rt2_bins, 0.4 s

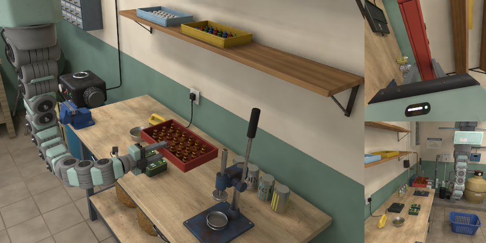R 341 360 1162, -1 100 1, 0 -1 100, 39. Base. Camera 1263 -254 1906, -69 53 -49, 59 81 3

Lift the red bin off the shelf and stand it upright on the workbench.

0 122 85 65 128 128 128 252 128 128 128
